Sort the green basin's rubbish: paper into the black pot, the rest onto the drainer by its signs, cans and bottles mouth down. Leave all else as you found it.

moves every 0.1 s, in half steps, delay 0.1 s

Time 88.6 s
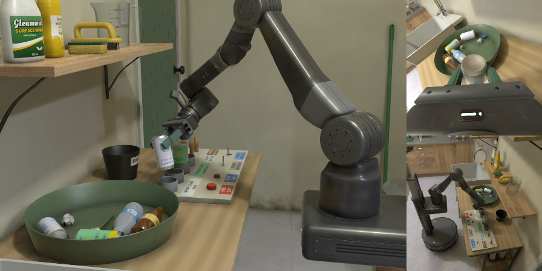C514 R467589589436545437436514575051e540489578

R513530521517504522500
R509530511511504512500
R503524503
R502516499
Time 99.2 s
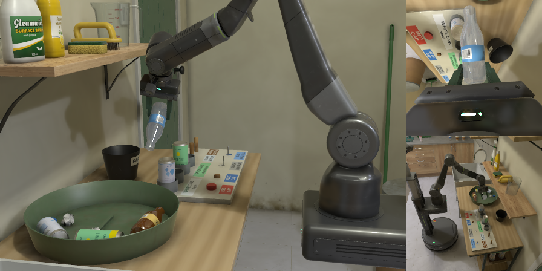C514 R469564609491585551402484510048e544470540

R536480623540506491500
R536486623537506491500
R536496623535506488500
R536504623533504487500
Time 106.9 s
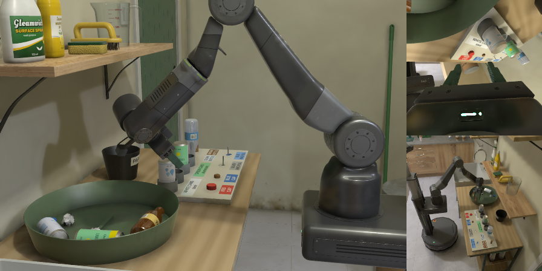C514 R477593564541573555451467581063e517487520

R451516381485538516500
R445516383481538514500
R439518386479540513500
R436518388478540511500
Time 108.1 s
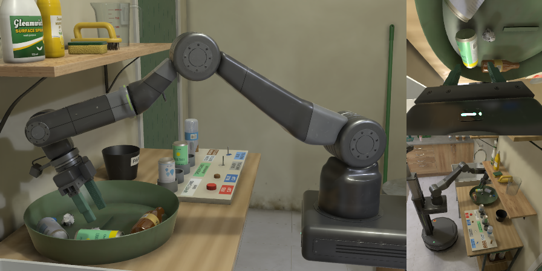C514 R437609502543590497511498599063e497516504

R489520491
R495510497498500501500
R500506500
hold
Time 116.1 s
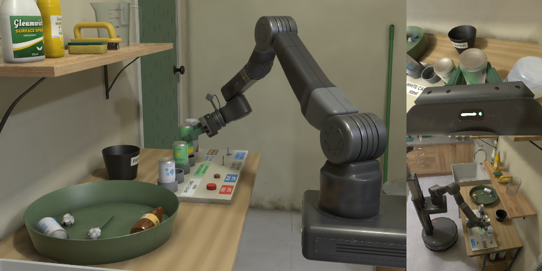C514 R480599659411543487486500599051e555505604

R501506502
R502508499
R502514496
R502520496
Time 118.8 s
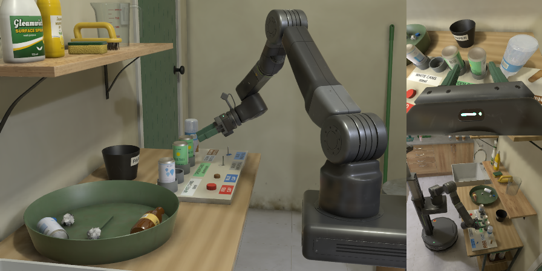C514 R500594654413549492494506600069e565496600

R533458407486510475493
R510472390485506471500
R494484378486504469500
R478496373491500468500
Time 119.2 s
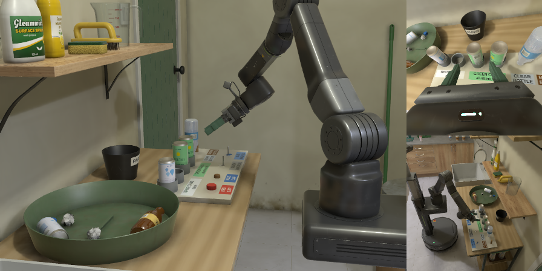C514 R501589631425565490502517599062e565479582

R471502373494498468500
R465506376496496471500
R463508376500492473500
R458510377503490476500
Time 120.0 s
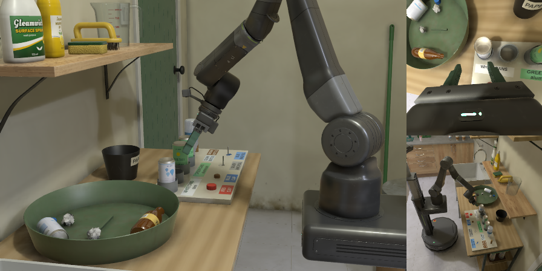C514 R484593583452587486497514599062e552468549

R446518385508486488500
R443520387509486489500
R442522389509488492500
R437524393507490496500
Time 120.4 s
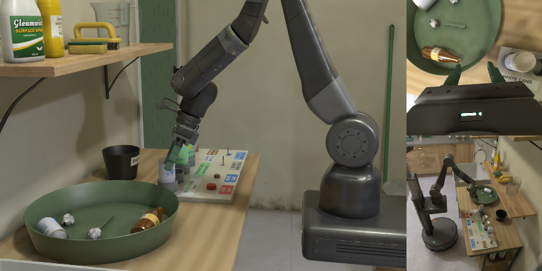C514 R470598555461591488487507599062e543470536

R431524398507492499500
R426526400507494502500
R423528403505494503500
R418530407504496505500
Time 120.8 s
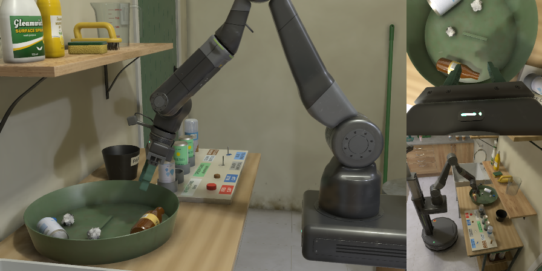C514 R456604537461592491483503598062e532475524

R416532411504496507500
R419534417501494507500
R429536429500494506500
R448534453
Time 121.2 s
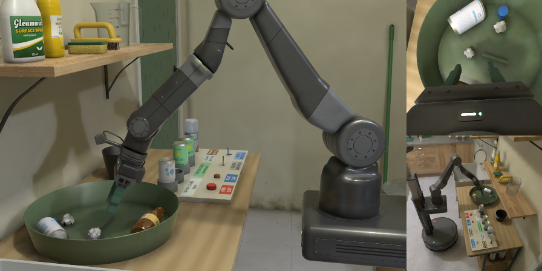C514 R437612517458590491479500598062e520485514

R469530474500498503500
R485520489
R495512497
R497504500
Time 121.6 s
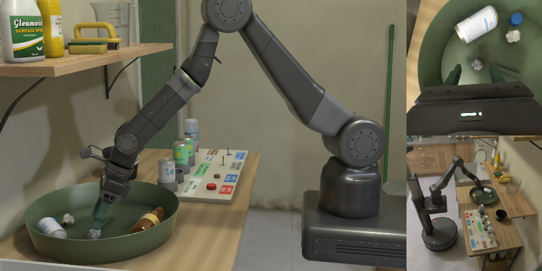C514 R434616515457590490478500598062e515490512

hold
hold
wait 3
R504498505
hold
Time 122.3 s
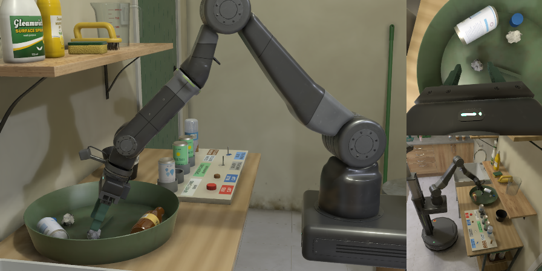C514 R433617515457590490478500598062e515490512

hold
hold
R497510505
R494522508
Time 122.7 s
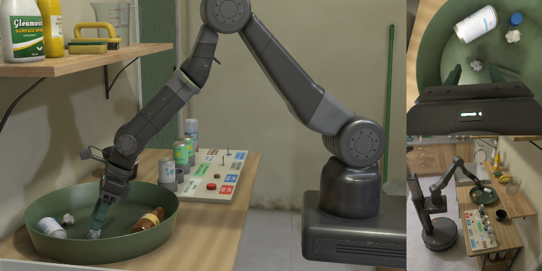C514 R433617516457590490478500598062e514491512

R492534507
R493536501
R495532497500500500500
R497520497
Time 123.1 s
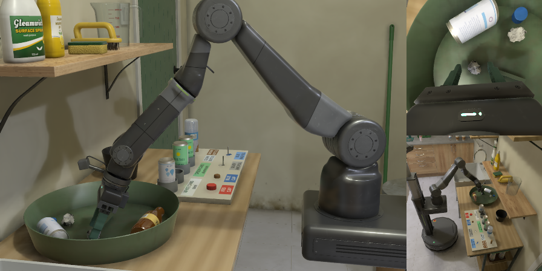C514 R431625516457590490478500598062e509496512

R500512500
R500506500
R500502500
hold
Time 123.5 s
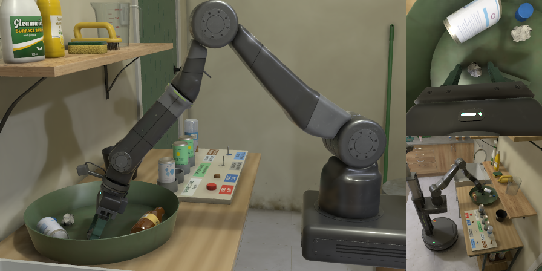C514 R431627516457590490478500598062e508498512

R501498502500500500496
hold
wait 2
R503498500500500500496
hold
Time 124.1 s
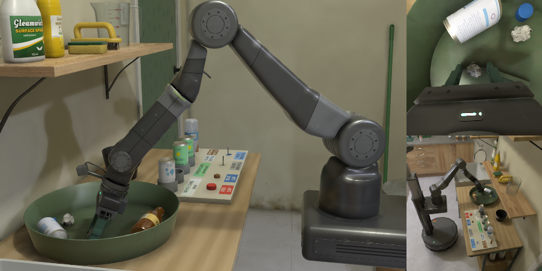C514 R431627516458590490478500598054e508498512

R503498500500500500496
hold
R501498502500500500496
hold
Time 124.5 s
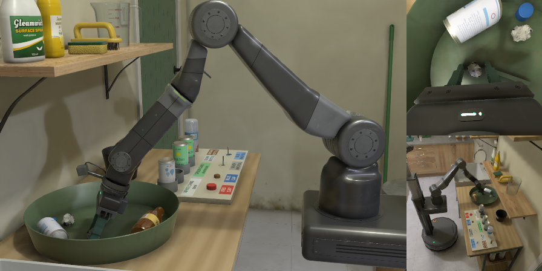C514 R431627516458590490478500598046e508497512

R501500502500500500496
hold
R502498499500500500496
hold
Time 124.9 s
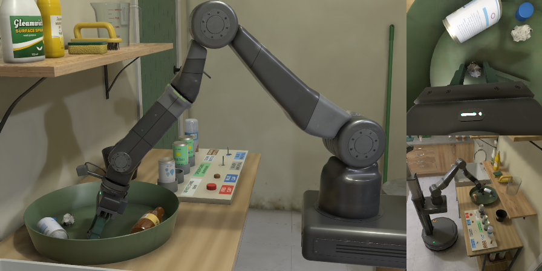C514 R431627516458590490478500598038e508498512

R503498500500500500496
hold
R501498502
R501498502498500501496
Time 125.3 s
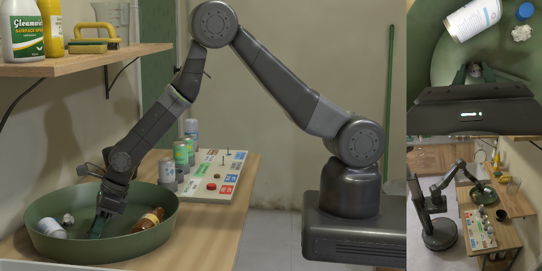C514 R431627516458590490478500598036e508498512

hold
hold
R502498499500500500496
hold
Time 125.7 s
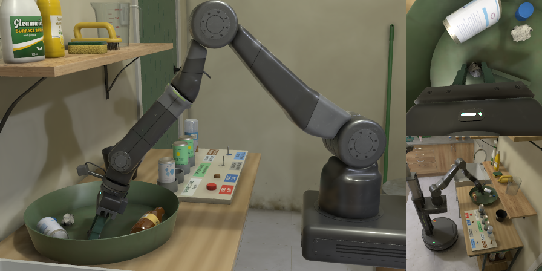C514 R431627516458590490478501598032e508498512

R501498502500500500496
R501496502
R504480502500500500496
R507460502
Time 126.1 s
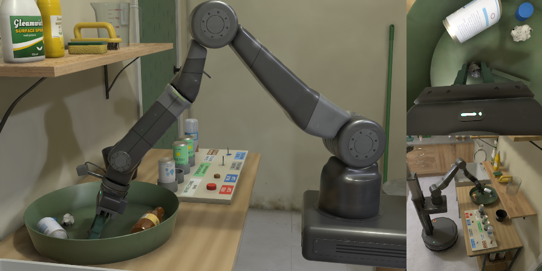C514 R431626516458590490478501598030e509497512

R507448508501500502496
R506444519501504504500
R504436550500510506500
R503430585501516507496
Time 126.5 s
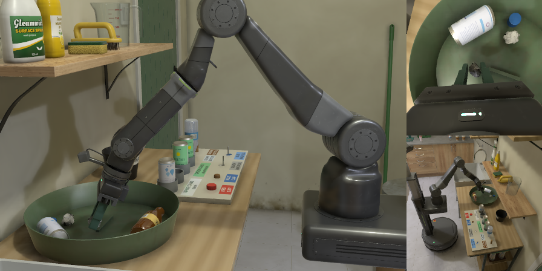C514 R432616519456589491480500598029e515489515

R501434611502520506500
R499442623502522506500
R496450629504524505500
R496458632505526503500
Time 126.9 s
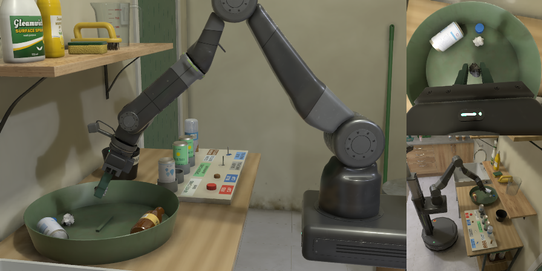C514 R432602543451587499495498600028e522483526

R497466633505526503500
R496472634505526503500
R494476636505526503500
R494480636504526502500
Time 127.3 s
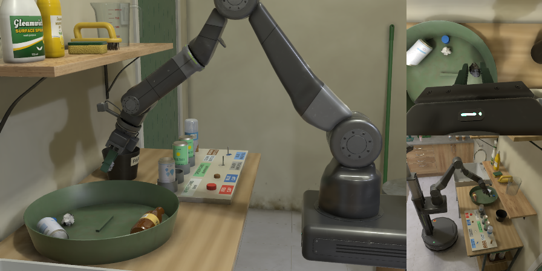C514 R430595575451586513516495599028e522484537

R497484636501528502500
R496486634500528500500
R496490634499528498500
R494494633497528500500
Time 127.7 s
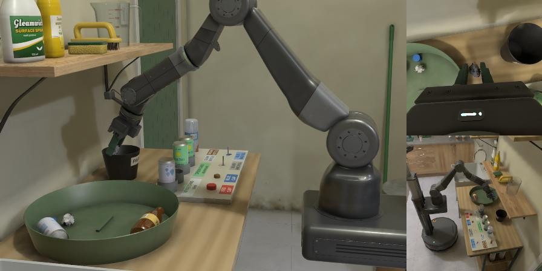C514 R429593600454586521533495594028e520489549

R490504628496526501500
R486514624496524501500
R485534610496522498500
R486554590495518497500
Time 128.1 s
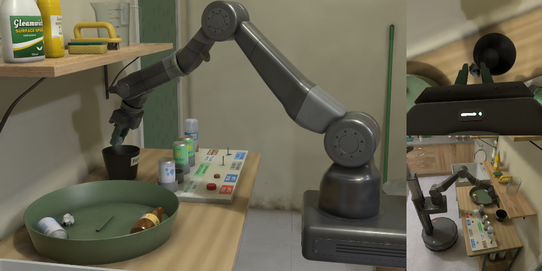C514 R427595628459587526550498586028e514502563

R489574563493512495500
R494584542493508495500
R497580521495506494500
R501566507
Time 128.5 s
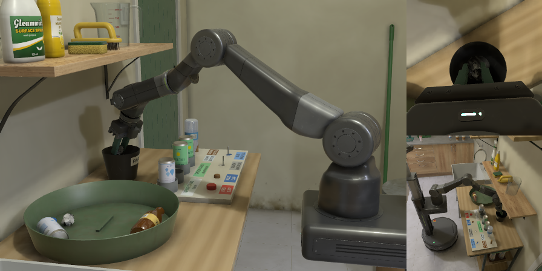C514 R425611641465590525558500582028e507519571

R503542500500500497500
R502522499499500498500
R502508499499500498500
hold
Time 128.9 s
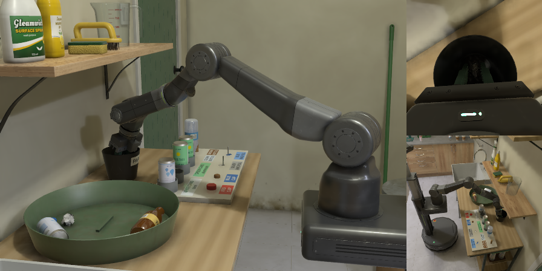C514 R425620641467591524558500581028e506524572

hold
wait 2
R502496496
R500496494
hold
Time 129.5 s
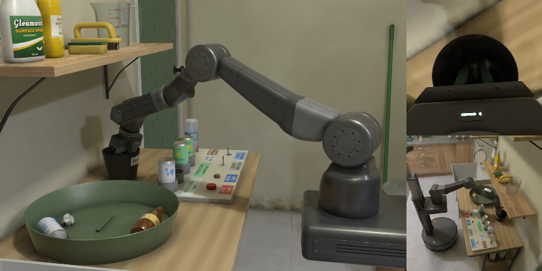C514 R425620641467591524558500581028e506523572

hold
hold
R500498497500500500519
hold
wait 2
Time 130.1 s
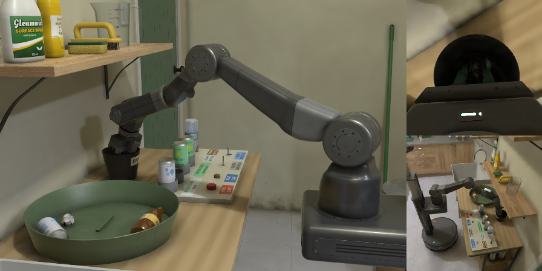C514 R424620641467591524558500581047e505524572

hold
hold
hold
hold
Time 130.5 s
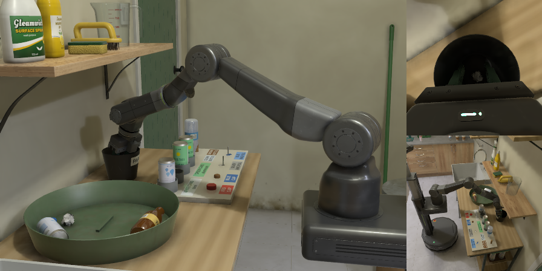C514 R424620641467591524558500581047e506524572

R506478495
R512454492
R519426486501500502500
R524410479503500503500
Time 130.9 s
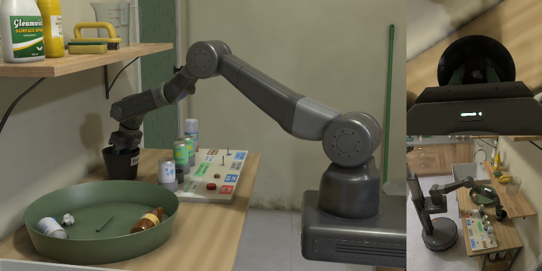C514 R426612639467591524558500581047e508516570

R527404461504500507500
R526412442504498510500
R521434418503494513500
R509460399505492514515
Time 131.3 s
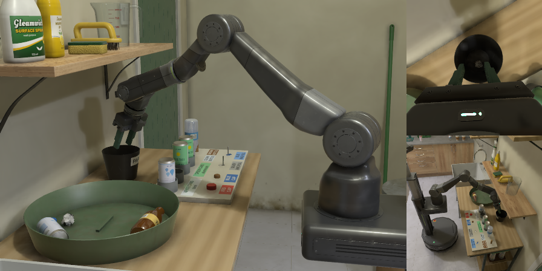C514 R431594628460588526556502582047e518497561

R496486381503488516500
R484504370502486517500
R477516365502484514500
R473522364501482510500
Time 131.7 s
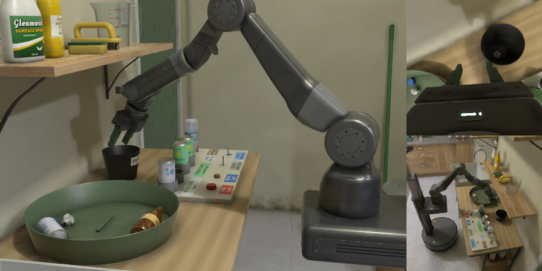C514 R429593605449582524549506587062e520488548

R470524363498478504500
R467524366500476500500
R466526367502474493500
R464530369502474490500
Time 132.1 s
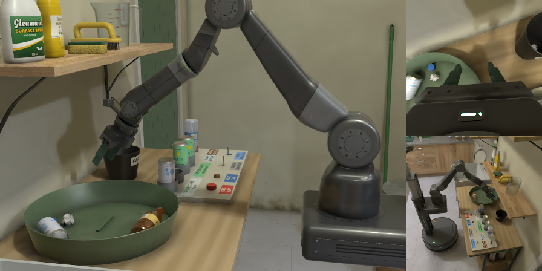C514 R422599576444581516535506594062e516489536

R464536372502474487500
R467542377504474486500
R469548392504478489500
R475550411501482492500
